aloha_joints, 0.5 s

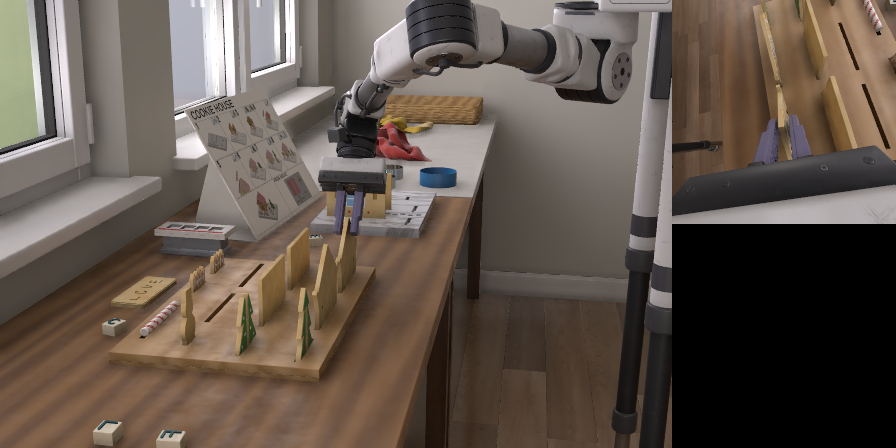R joints -56 104 111 125 104 98 -159, 628 125 113, 0 59 -81, 100 1 0, 16. Torso joints 650. Base. Camera 327 1552 511, 21 -94 -26, -98 -22 0
[-0.985, 1.821, 1.942, 2.179, 1.814, 1.711, -2.767, 0.14, 0.650, 0.000, 0.000, 0.000]

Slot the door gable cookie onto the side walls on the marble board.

[-0.986, 1.810, 1.959, 2.175, 1.833, 1.701, -2.768, 0.07, 0.650, 0.000, 0.000, 0.000]
